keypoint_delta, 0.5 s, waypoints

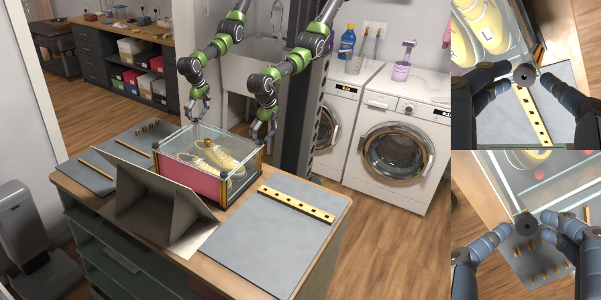R -129 713 1341, -18 97 -14, -78 -22 -59, 32, tips 0 -25 145, 12 24 146, -12 24 147. L 141 714 1157, -20 97 -10, 88 23 42, 32, tips 0 25 145, 12 -24 146, -12 -24 146. Base. Camera 1748, 0 55 83, 100 0 0

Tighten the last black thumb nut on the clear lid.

R468500509504498497613501470t500500500i500500500m500500500 L470500516503498496604501447t500500500i500501500m500501500 B501500500
